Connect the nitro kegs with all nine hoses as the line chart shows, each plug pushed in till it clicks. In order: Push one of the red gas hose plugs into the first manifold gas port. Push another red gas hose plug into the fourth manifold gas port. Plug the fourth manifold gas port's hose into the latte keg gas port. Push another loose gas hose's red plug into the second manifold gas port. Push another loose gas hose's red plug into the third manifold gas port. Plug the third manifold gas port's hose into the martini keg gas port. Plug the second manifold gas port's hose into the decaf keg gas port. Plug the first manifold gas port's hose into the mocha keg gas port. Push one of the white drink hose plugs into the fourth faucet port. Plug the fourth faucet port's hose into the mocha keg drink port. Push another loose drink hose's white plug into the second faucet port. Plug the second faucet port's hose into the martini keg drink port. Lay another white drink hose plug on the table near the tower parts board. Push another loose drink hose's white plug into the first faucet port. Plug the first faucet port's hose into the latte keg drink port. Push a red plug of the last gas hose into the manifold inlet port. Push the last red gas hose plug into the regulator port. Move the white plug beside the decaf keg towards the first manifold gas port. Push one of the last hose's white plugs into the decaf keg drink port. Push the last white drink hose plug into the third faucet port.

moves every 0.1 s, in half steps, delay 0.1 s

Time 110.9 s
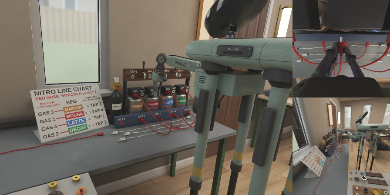C514 R519577578493599513586500551019e610535550

hold
R496504505
R493506510497500500500
R492504513
R492500513
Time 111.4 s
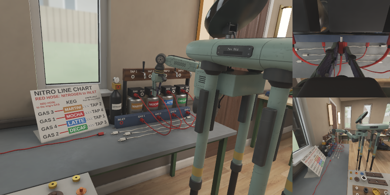C514 R518578580493599511586500551019e608535551

R493500510
R494500509
R496500508
R496500505501500502500
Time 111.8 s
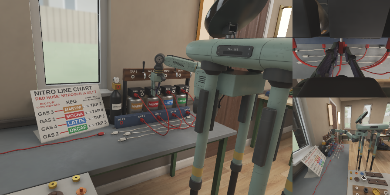C514 R517578581493599511586500551019e607536552

hold
R497500502
hold
hold
R496500505
